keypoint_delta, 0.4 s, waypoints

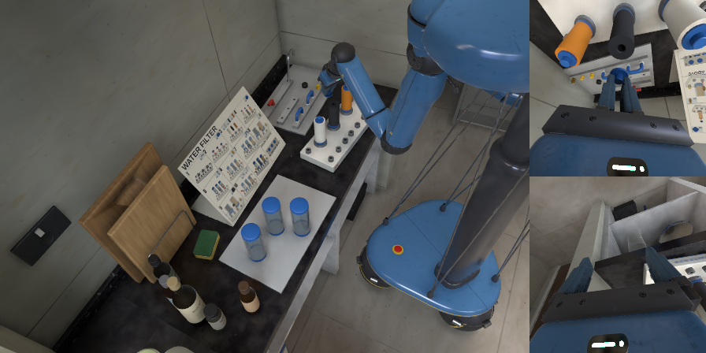R 460 1120 1192, -23 95 18, -62 0 -79, 94. L 97 1012 1167, -20 92 34, -86 0 -51, 15. Base. Camera 1988, -11 79 61, 99 13 0

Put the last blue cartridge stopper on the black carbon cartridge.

R500500500 L520504475513500507488500492 B500500500
